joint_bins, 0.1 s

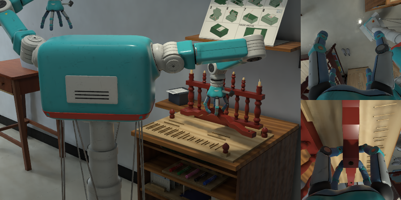R joints 28 97 -51 119 85 -64 -59, 319 -472 128, 0 0 -100, -4 100 0, 42, tips 0 -27 122, 28 0 122, 0 28 122, -28 0 122. L joints 104 70 -65 87 -67 115 -44, 439 312 505, 0 0 -100, 0 -100 0, 126, tips 0 73 123, 73 0 123, 0 -73 123, -73 0 123. Torso joints 499. Base. Camera -1501 -368 746, 95 11 -30, 11 -99 -1

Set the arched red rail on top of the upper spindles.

128 128 128 128 128 127 128 55 128 128 128 128 128 128 128 128 128 128 128 128 128 128 128 128 128 128 128 255 128 128 128 128 128 128 128 128 128 128 128 128 128 128 128 128
